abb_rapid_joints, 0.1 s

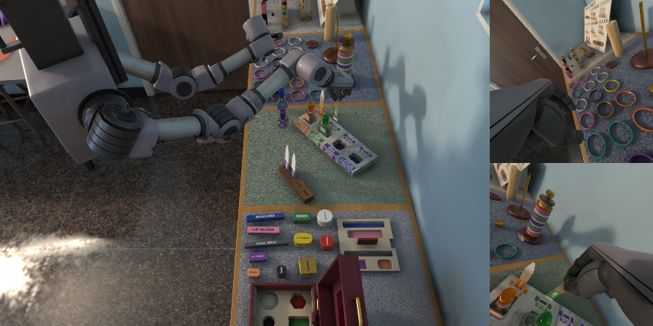R joints 49 -15 57 -12 -65 3, 740 -123 167, 9 1 -100, 99 9 9, 0, tips 15 42 124, 21 53 125, 5 53 125, -12 43 55, -28 40 51. L joints 44 -14 60 -49 -88 66, 661 250 165, 4 8 -100, -45 -89 -9, 39, tips 15 -20 124, 23 -74 126, 5 -73 125, -13 -73 122, -34 -74 110. Torso joints 461. Base. Camera 73 -935 1083, 22 60 -77, 88 -46 -11
T_ROB_R: MoveAbsJ [49.2,-14.6,56.9,-12.1,-64.8,3.3], vmax, fine, tool0;
T_ROB_R: g_MoveTo 0.0;
T_ROB_R: Set_thumb [15.1,41.8,124.3];
T_ROB_R: Set_index [20.9,52.8,125.3];
T_ROB_R: Set_middle [5.0,53.2,124.7];
T_ROB_R: Set_ring [-11.8,43.0,55.4];
T_ROB_R: Set_little [-27.8,40.2,50.6];
T_ROB_L: MoveAbsJ [43.7,-13.7,60.3,-49.2,-87.9,65.7], vmax, fine, tool0;
T_ROB_L: g_MoveTo 38.5;
T_ROB_L: Set_thumb [15.0,-19.9,124.5];
T_ROB_L: Set_index [22.9,-73.7,125.7];
T_ROB_L: Set_middle [5.0,-73.2,125.5];
T_ROB_L: Set_ring [-13.1,-73.3,122.0];
T_ROB_L: Set_little [-33.7,-74.0,109.6];
Set_torso [461.3];
Set_base [0.0,0.0,0.0];

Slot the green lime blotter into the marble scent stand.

T_ROB_R: MoveAbsJ [48.6,-14.3,54.3,-12.2,-62.0,4.4], vmax, fine, tool0;
T_ROB_R: g_MoveTo 0.2;
T_ROB_R: Set_thumb [17.5,55.8,119.2];
T_ROB_R: Set_index [19.9,44.3,121.8];
T_ROB_R: Set_middle [5.0,47.8,122.2];
T_ROB_R: Set_ring [-11.7,43.0,55.3];
T_ROB_R: Set_little [-27.6,40.3,50.5];
T_ROB_L: MoveAbsJ [43.7,-13.7,60.2,-49.2,-87.9,65.7], vmax, fine, tool0;
T_ROB_L: Set_thumb [15.1,-20.0,124.5];
T_ROB_L: Set_index [23.2,-73.9,125.4];
T_ROB_L: Set_ring [-13.2,-73.4,122.0];
T_ROB_L: Set_little [-33.7,-74.2,109.6];
